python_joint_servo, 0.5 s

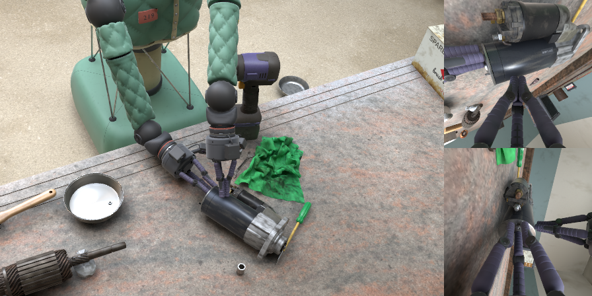R joints 18 78 52 16 136 52 -127, 756 -119 492, 94 33 -10, -14 63 76, 15. L joints -15 99 -2 31 -36 24 4, 816 -118 546, 57 -19 -80, 51 85 16, 2. Torso joints 21. Camera 1490 -629 1648, -54 39 -74, 48 87 11
right.servo_j([0.308, 1.367, 0.914, 0.288, 2.381, 0.916, -2.218])
right.gripper.move(0.015)
left.servo_j([-0.262, 1.720, -0.040, 0.534, -0.627, 0.419, 0.067])
left.gripper.move(0.002)
torso.move(0.021)

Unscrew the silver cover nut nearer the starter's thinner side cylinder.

right.servo_j([0.310, 1.380, 0.752, 0.515, 2.414, 0.971, -1.033])
left.servo_j([-0.259, 1.740, -0.046, 0.521, -0.622, 0.425, 0.059])
left.gripper.move(0.000)
